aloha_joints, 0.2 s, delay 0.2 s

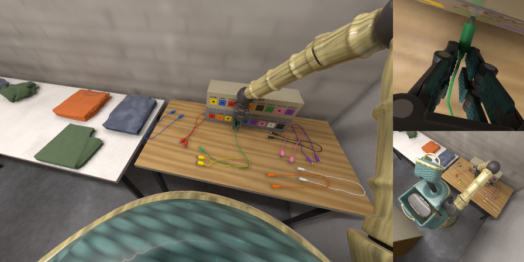R joints 122 6 27 97 -51 -35 51, 772 -36 62, 9 0 -100, 6 -100 0, 13. Torso joints 677. Base. Camera 125 23 702, 62 19 -76, 30 -96 0
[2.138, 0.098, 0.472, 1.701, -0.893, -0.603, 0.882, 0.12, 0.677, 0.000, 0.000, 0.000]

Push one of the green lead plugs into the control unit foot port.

[2.123, 0.101, 0.479, 1.669, -0.885, -0.620, 0.861, 0.00, 0.677, 0.000, 0.000, 0.000]
